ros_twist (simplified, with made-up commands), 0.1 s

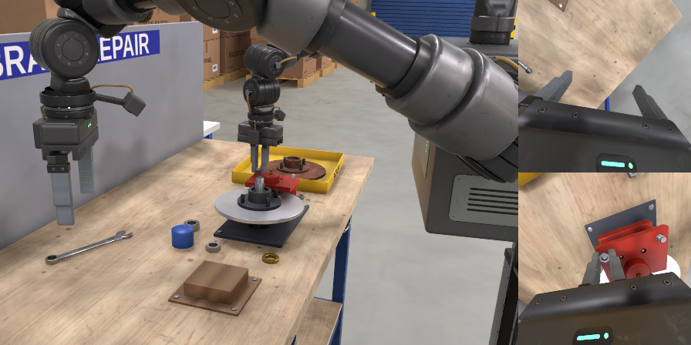R 503 -392 112, 0 0 -100, -98 22 0, 16. L 620 312 271, 0 0 -100, -27 96 0, 110. Base. Camera 234 946 544, 19 -93 -31, -98 -21 3

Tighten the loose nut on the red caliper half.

right_twist: {linear: {x: 0.000, y: 0.000, z: 0.000}, angular: {x: 0.00, y: 0.00, z: -1.94}}
right_gripper: {position: 0.000}
left_twist: {linear: {x: 0.000, y: 0.000, z: 0.000}, angular: {x: 0.00, y: 0.00, z: 0.00}}
left_gripper: {position: 0.110}
cmd_vel: {linear: {x: 0.000, y: 0.000}, angular: {z: 0.00}}
